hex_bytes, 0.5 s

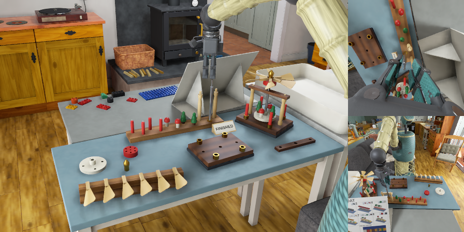R 149 461 1310, 1 100 -1, 14 1 99, 25. Base. Camera 705, 1 45 89, 100 -1 0

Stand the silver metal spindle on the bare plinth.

8027FC832800800800C65800800800
